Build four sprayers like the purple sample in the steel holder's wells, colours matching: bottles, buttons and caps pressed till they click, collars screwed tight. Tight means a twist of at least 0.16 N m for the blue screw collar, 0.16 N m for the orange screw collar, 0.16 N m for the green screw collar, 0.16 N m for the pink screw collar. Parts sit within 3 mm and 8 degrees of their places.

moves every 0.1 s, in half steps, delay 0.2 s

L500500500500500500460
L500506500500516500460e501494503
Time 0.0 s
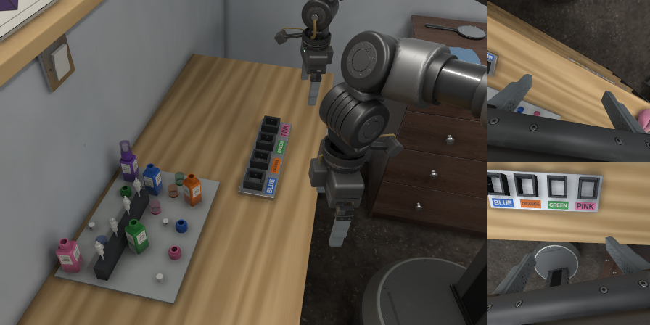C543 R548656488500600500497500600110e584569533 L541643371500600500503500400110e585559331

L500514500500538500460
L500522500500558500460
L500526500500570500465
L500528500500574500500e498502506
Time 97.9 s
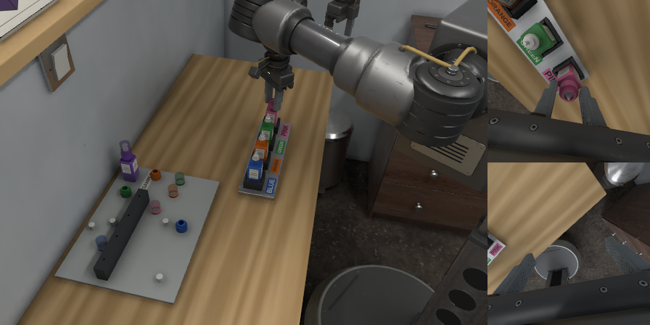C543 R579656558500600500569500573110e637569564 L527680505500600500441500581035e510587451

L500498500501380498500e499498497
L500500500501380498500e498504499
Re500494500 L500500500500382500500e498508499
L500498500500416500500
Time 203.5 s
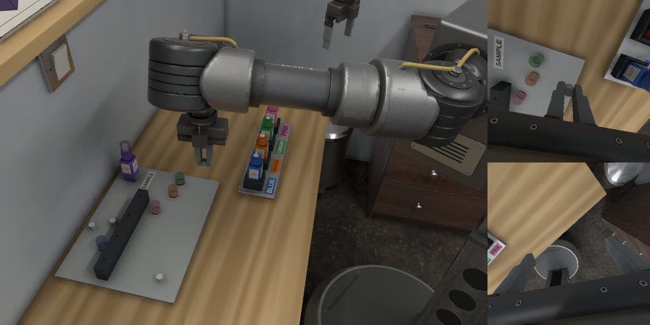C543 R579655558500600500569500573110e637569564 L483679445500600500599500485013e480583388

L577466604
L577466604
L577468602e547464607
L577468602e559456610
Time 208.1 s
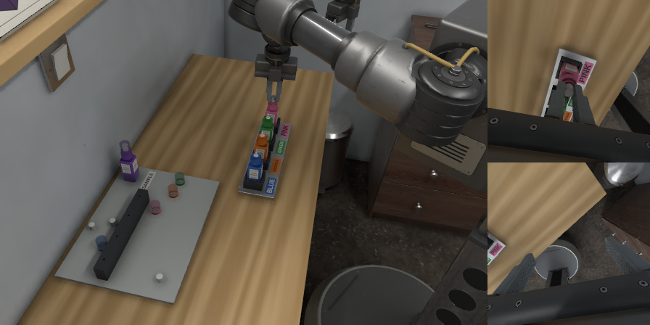C543 R579656558500600500569500573110e637569564 L527675505500600500599500485019e510581451

hold
L501492498
L501472498
L495456496500494500500
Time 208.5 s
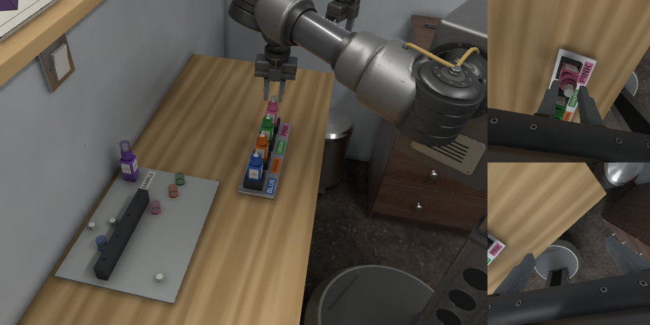C543 R579656558500600500569500573110e637569564 L527675505500600500599500485029e510581451

L484452487500478500500
L471462471500458500500e476466469
L455480456500440500500e462476455
L442492446500430500500e454492447
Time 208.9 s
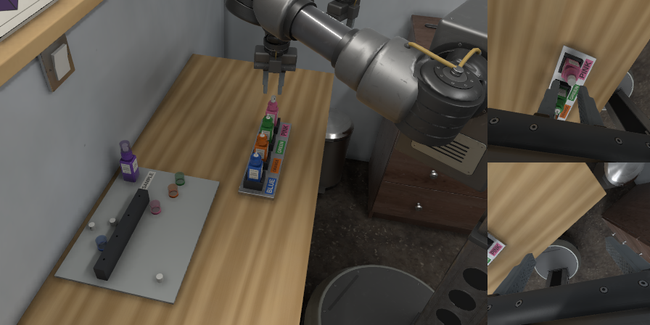C543 R579656558500600500569500573110e637569564 L524666502500600500600500499029e507575447

L437502442500426500500e452498442
L438506440500426500500e457494442
L440508441500426500500e459502442
L441508444498426499500e459510440
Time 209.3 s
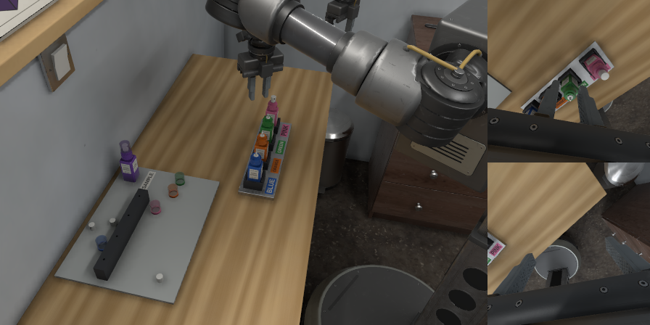C543 R579656558500600500569500573110e637569564 L512666491500600500588500547029e498573436

L439510443498426499500
L439510443500428500500
L440510441500426500500e470500440
L440512441500426500500e474496442
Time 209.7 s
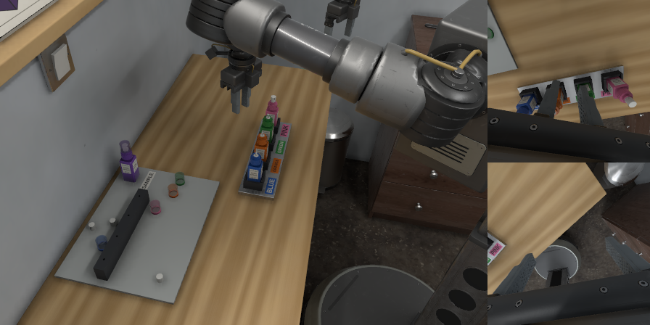C543 R579656558500600500569500572110e637569564 L502667481500600500559500581029e492575427

L439510443500426500500e476502443
L439510443500426500500
L439510443500426500500
L440512441500426500500
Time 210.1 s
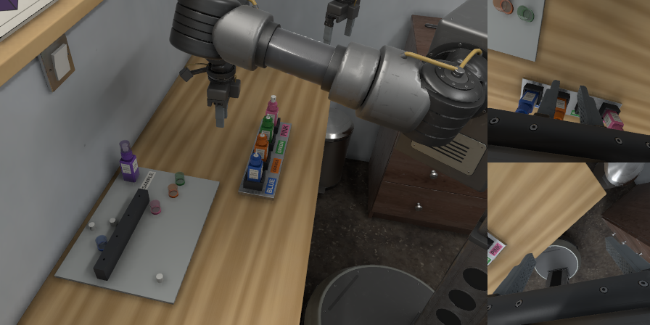C543 R579656558500600500569500573110e637569564 L490669470500600500511500599029e486576415

L440512441500426500500
L439510443500426500500
L439510443500426500500
L441510444500428500500
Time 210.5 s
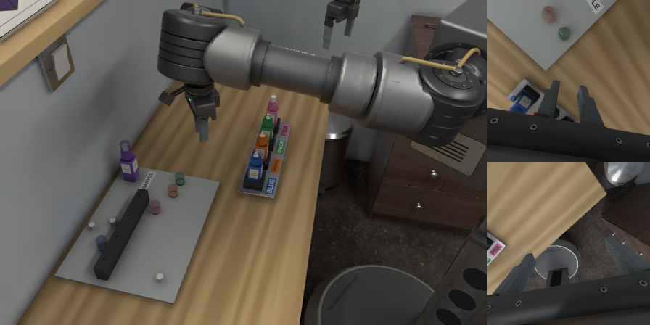C543 R579656558500600500569500573110e637569564 L477672458500600501460500592029e482580403

L441510444500428500500e494508457
L439510443498426499500e496502466
L441510444498426499500e497496469
L441510444499426502500
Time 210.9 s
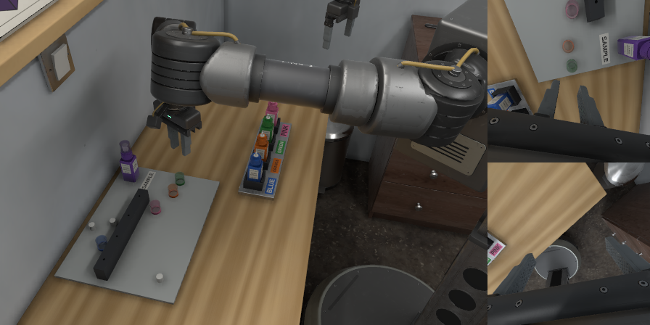C543 R579656558500600500569500573110e637569564 L465674446500600500420500560029e480583392

L440510441499426502500
L440510441500426500500
L439510443500428500500
L439512443500428500500
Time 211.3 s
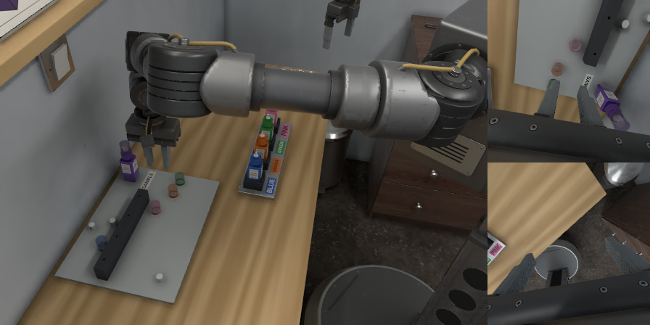C543 R579656558500600500569500573110e637569564 L451676434500600500400500506029e479585384

L439514443499426502500
L441518444499426502500
L442524446500426500500
L447532449500428500500
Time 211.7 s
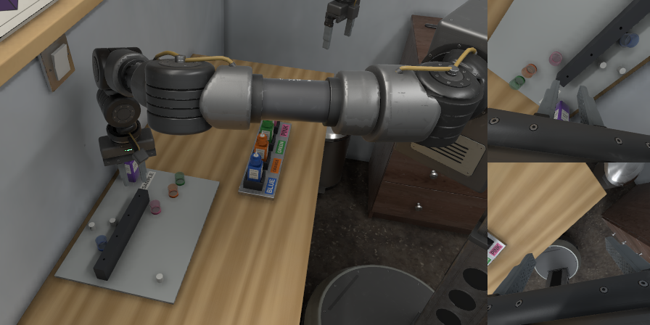C543 R579656558500600500569500573110e637569564 L440678423500600500408500462029e479588382

L453542455500432500500
L464546466499438502500
L478546480499450502500
L489538491499464502500
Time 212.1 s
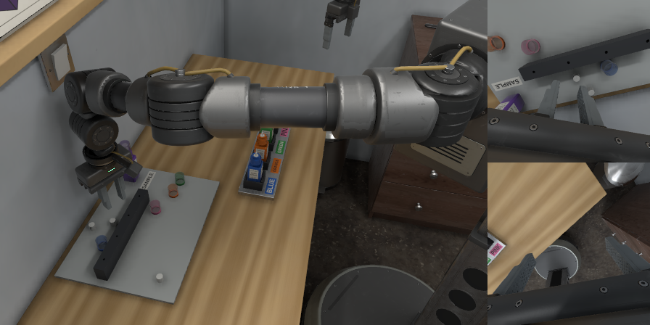C543 R579656558500600500569500573110e637569564 L430686414501600500437501422029e479595383

L494524498500476500500
L498512499500486500500
hold
hold
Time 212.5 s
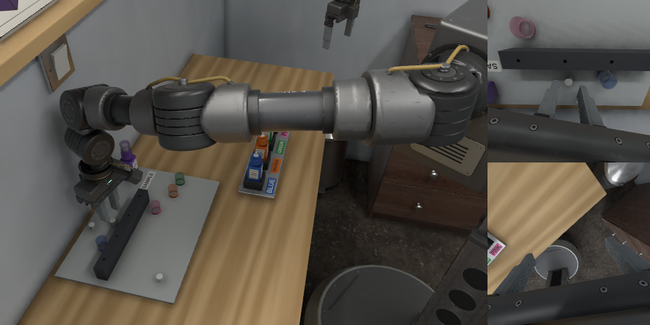C543 R579656558500600500569500573110e637569564 L428692412500600500457500410029e480602388

L500500500
hold
L502502501
L502516501
L500532500e506516513
L499540502e505520519
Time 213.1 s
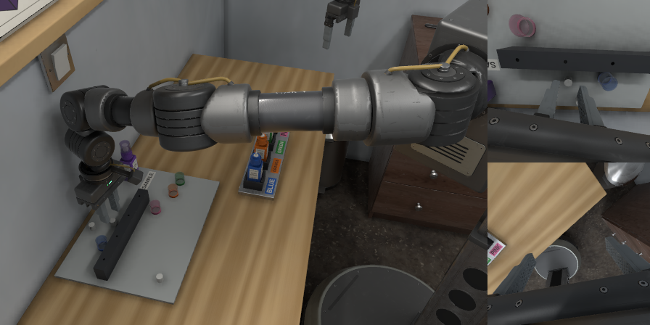C543 R579656558500600500569500573110e637569564 L428693412500600500458500409029e480602388

L499536502e507518516
L500522500e506514507
Le504506501
hold
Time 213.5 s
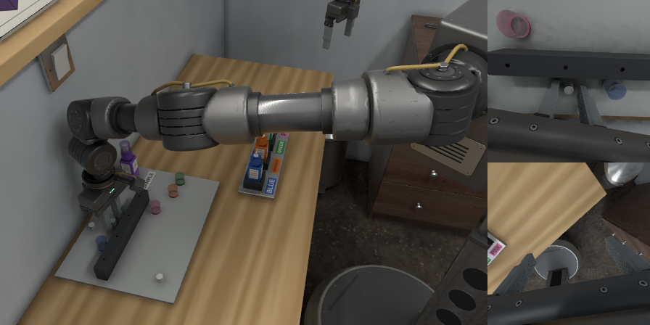C543 R579656558500600500569500573110e637569564 L428700412500600500458500409029e481606391

hold
hold
L500500500500500500477
hold
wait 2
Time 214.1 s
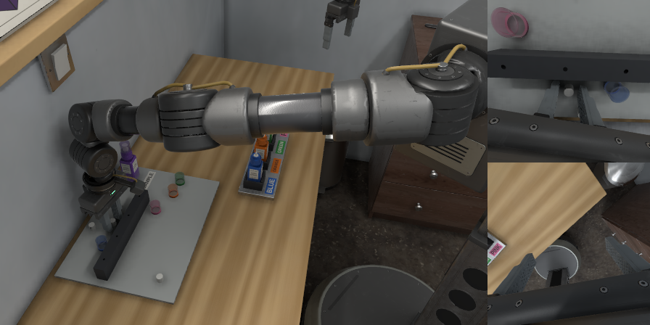C543 R579656558500600500569500573110e637569564 L428701412500600500458500409029e481607392

hold
hold
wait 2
L500480500
L502456501500502500500
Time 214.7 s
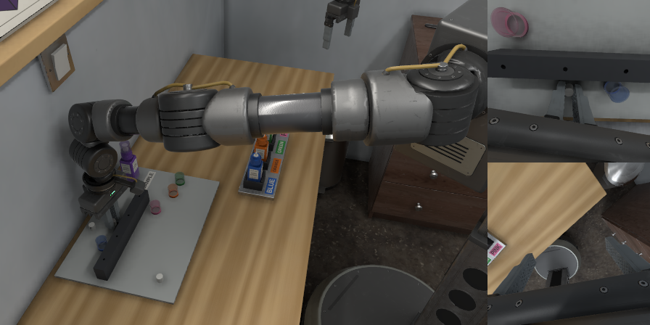C543 R579656558500600500569500573110e637569564 L428701412500600500458500409013e481607392

L509428506500508500500
L520414515500514500500
L543414532500522500500
L568428551500528500500e497436460
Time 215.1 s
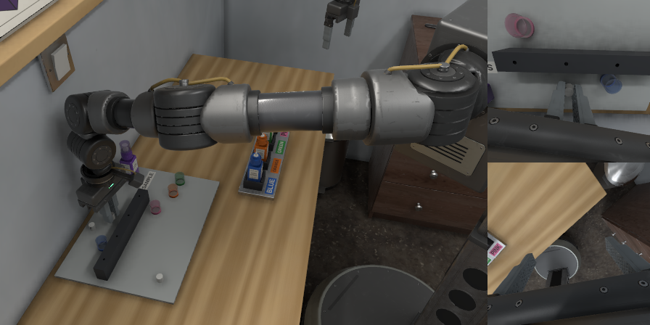C543 R579656558500600500569500573110e637569564 L428693412500600500456500410013e480601387

L587444567500532500500e501438477
L597460574501534498500e501454496
L604474579499534497500e500470511
L605480581499534497500e502466533
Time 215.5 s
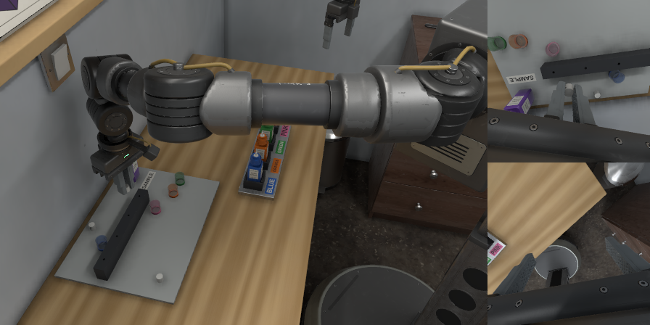C543 R579655558500600500569500573110e637569564 L440678421499600500441499419013e479588379

L603482581501534498500e502468542
L604484579501534498500e504476549
L605484581501534498500
L603482581498534499500
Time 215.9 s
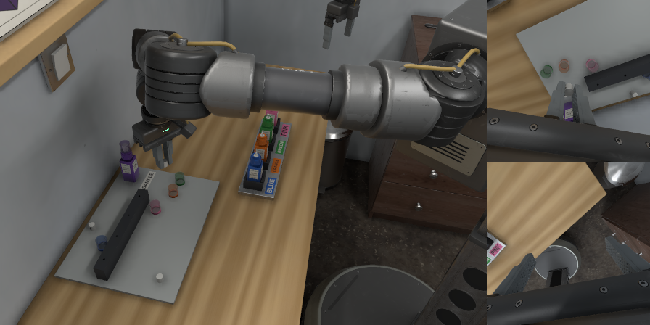C543 R579656558500600500569500573110e637569564 L460673437499600500424499435013e480582384

L603482581500534500500e514472577
L603482582501534498500e521462586
L603482581501532498500
L603482581501532498500
